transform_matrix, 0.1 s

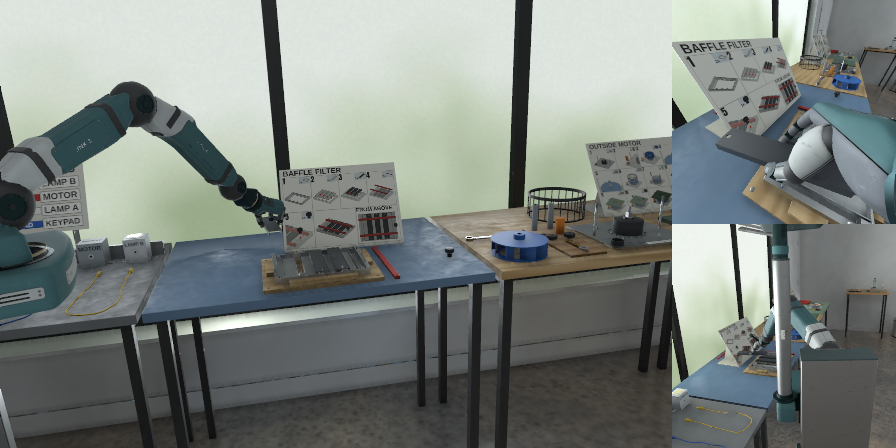R 682 413 150, 9 61 -79, 99 -15 0, 22, tips 16 21 124, 15 70 125, 7 45 63. Base. Camera 254 -1075 573, 38 88 -27, 91 -41 -6
matrix: 0.116 0.989 0.089 0.682 0.781 -0.146 0.607 0.413 0.614 -0.001 -0.790 0.150; gripper: 0.022; thumb: 0.016 0.021 0.124; index: 0.015 0.070 0.125; middle: 0.007 0.045 0.063
base: 0.000 0.000 0.000

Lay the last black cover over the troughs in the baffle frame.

matrix: 0.127 0.987 0.103 0.689 0.778 -0.163 0.607 0.401 0.615 0.003 -0.788 0.142; gripper: 0.007; thumb: 0.017 0.034 0.122; index: 0.017 0.057 0.123
